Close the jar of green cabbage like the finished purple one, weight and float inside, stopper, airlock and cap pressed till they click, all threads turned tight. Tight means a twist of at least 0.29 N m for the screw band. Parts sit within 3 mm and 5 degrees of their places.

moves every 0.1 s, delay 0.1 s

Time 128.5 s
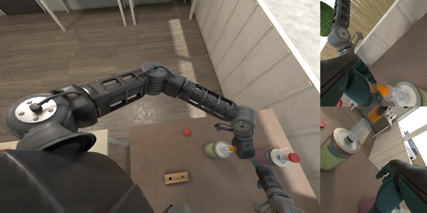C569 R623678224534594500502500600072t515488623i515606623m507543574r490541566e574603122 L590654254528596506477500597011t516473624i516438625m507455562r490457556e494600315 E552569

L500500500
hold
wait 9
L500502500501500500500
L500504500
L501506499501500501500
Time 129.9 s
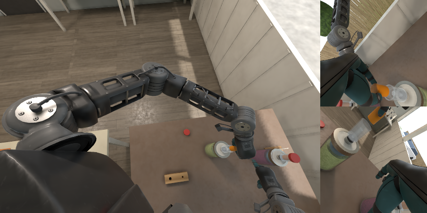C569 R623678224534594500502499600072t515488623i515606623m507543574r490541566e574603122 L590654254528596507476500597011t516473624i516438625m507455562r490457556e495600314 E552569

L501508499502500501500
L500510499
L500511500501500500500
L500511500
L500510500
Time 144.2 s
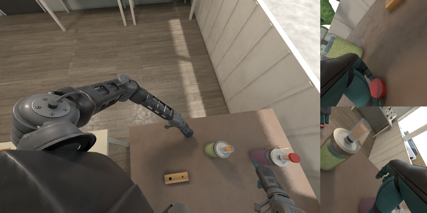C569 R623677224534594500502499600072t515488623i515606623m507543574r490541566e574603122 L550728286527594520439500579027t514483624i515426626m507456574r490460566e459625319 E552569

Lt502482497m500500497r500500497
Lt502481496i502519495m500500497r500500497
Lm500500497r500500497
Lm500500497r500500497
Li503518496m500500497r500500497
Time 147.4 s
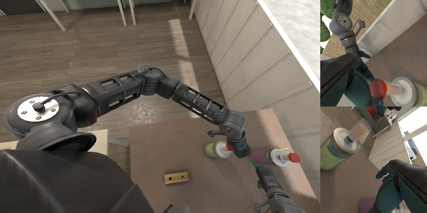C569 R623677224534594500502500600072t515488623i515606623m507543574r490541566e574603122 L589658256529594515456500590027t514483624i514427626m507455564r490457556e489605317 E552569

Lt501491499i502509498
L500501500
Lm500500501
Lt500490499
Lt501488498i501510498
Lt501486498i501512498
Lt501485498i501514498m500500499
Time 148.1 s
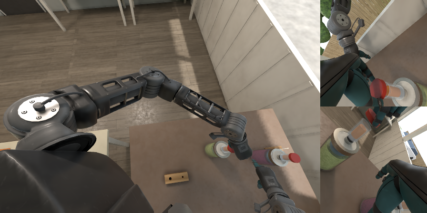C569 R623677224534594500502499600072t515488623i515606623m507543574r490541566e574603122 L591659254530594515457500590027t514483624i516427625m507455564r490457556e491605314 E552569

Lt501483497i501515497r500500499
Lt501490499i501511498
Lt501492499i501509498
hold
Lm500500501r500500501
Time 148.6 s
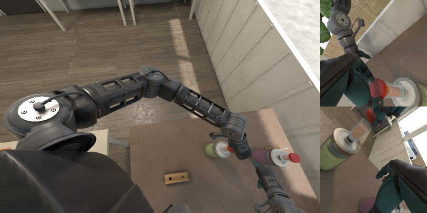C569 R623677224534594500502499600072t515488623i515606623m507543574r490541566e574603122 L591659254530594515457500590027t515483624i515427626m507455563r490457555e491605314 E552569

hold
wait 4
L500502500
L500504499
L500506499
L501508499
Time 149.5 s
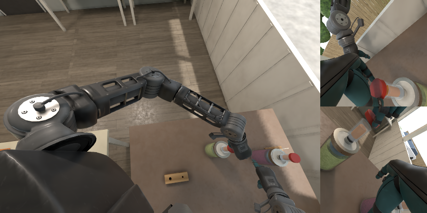C569 R623677224534594500502499600072t515488623i515606623m507543574r490541566e574603122 L591660254530594515457500590027t515483624i515427625m507455564r490457556e491606314 E552569

L501510499
L500510499e500501498
L499508500499500501500e500500499
L500506501
L500505500500499500500
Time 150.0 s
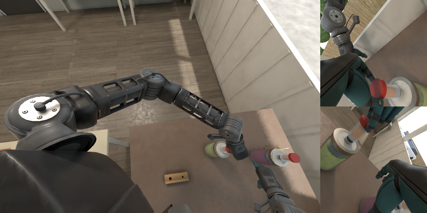C569 R623678224534594500502499600072t515488623i515606623m507543574r490541566e574603122 L591665254529595514457500590027t515483624i515427625m507455564r490457556e491607313 E552569

L499503499
L499503500t500488498i501510498
Lt501486498i501512498m500500499
Lt502485498i502514498
Lt502483497i502515497r500500499
Lt502481496i502517496
Lt502479496i502519496
L499504500t503473494i504525493
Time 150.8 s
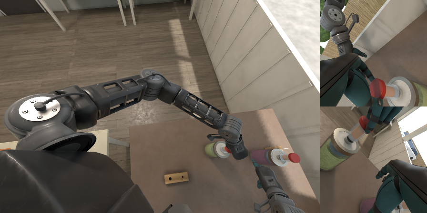C569 R623678224534594500502499600072t515488623i515606623m507543574r490541566e574603122 L591666254530594514456500590026t514482624i515427625m507455563r490457556e491608313 E552569

L498505501499499500500t503473493i504526492
L498507501
L498508501500499501500t504473493
L498508501
hold
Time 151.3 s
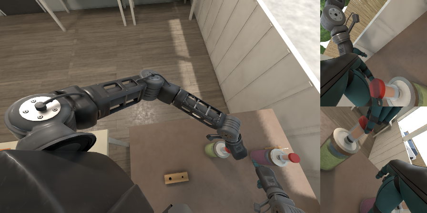C569 R623678224534594500502499600072t515488623i515606623m507543574r490541566e574603122 L591667254530594514455501589026t513482624i515428625m507455563r490457555e490608313 E552569

hold
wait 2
L499504501
L499501500501501501500
hold
L500502501500501500500
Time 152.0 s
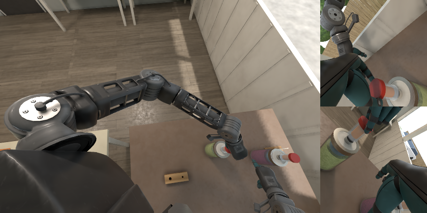C569 R623678224534594500502499600072t515488623i515606623m507543574r490541566e574603122 L591666254530594514456500590026t514482624i515428625m507455563r490457555e491608313 E552569

hold
hold
L499502500
L500500500500500500500
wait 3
Lt504474494i503524494
Lt502487498i501512498
Lt500501500i500499500
Lt500502500i500498500
Lt500504500i500496500
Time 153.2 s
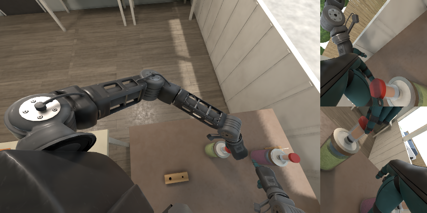C569 R623678224534594500502499600072t515488623i515606623m507543574r490541566e574603122 L591666254530594514456501590027t514483624i515427626m507455563r490457555e491608313 E552569

Lt500507500i500491500m500501503r500501503
Lm500501506r500503506
Lt501502500i501496500m500500506r500503507
Li500499500m500500506r500501506
L500498500t501504500i500495500m500500505r500500504
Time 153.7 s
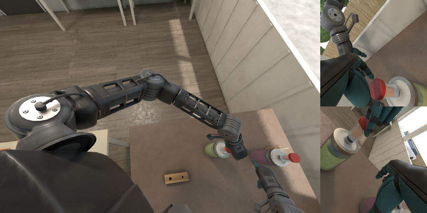C569 R623678224534594500502499600072t515488623i515606623m507543574r490541566e574603122 L591666254530594514456501590039t514490624i515417626m507456568r490460561e491608313 E552569

L499496500m500501504
L498491502t500503500r500500502
L496487503r500500501
L490484507
L481484512
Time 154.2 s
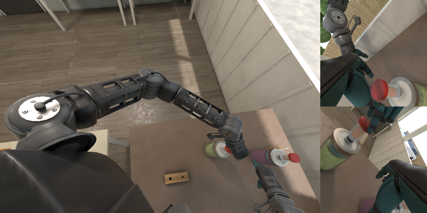C569 R623678224534594500502499600072t515488623i515606623m507543574r490541566e574603122 L590663254530594514456501590044t515494624i515413626m507457574r490460566e490607314 E552569

L472488519
L464493524500500501500
L462496525
L466498523
L474500518e474494517
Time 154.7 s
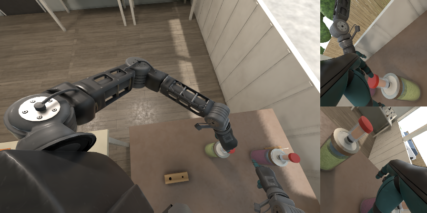C569 R623678224534594500502499600072t515488623i515606623m507543574r490541566e574603122 L573657266530594514456501590044t515494624i515413626m507457574r490460566e472605329 E552569

L482501512
L490500506
L496500502
hold
hold
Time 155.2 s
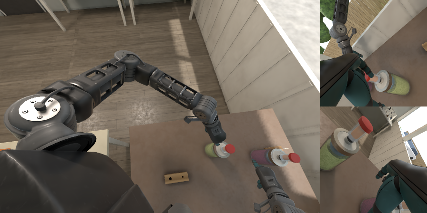C569 R623677224534594500502499600072t515488623i515606623m507543574r490541566e574603122 L566657270530595514456501590044t515494624i515413626m507457574r490460566e467603332 E552569

hold
hold
hold
hold
hold
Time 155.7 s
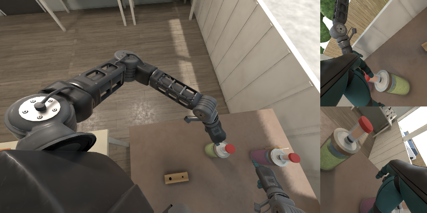C569 R623677224534594500502499600072t515488623i515606623m507543574r490541566e574603122 L566657271529595514456501590044t515494624i515413626m507457574r490460566e467603332 E552569

hold
hold
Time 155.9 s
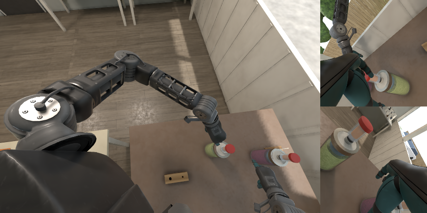C569 R623677224534594500502499600072t515488623i515606623m507543574r490541566e574603122 L566657271529595514456501590044t515494624i515413626m507457574r490460566e467603332 E552569

hold
hold
hold
hold
hold
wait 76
done
